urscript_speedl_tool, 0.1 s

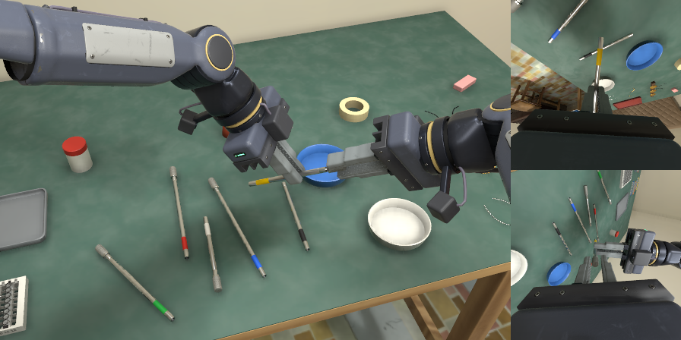R 108 482 495, -78 53 33, -59 -80 -12, 19. L 45 517 519, 54 84 -4, 29 -15 95, 7. Camera 655, -1 70 71, 100 2 0

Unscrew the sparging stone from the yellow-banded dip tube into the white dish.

speedl(in_tool([-0.001, -0.002, -0.005, 0.02, -0.03, 2.26]), a=5) # right
rq_move(212) # right
speedl(in_tool([0.000, 0.000, 0.000, 0.00, 0.00, 0.00]), a=5) # left
rq_move(255) # left
